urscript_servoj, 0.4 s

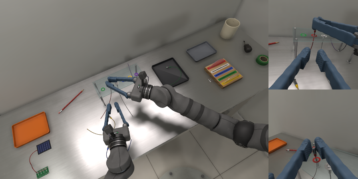R joints 28 -7 -40 78 -150 19 -26, 652 217 142, 68 73 -4, 73 -68 0, 8. L joints -4 47 -28 123 -21 -37 -100, 552 243 98, 96 -20 -17, -20 -98 0, 14. Camera 201 249 783, 49 -16 -86, -39 -92 -6
servoj([0.4831, -0.1156, -0.6903, 1.3529, -2.6136, 0.3277, -0.4604]) # right
rq_move(239) # right
servoj([-0.0696, 0.8245, -0.4828, 2.1452, -0.3583, -0.6444, -1.7479]) # left
rq_move(226) # left

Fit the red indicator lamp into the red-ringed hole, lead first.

servoj([0.4897, -0.1042, -0.7140, 1.3199, -2.5695, 0.2801, -0.4629]) # right
rq_move(255) # right
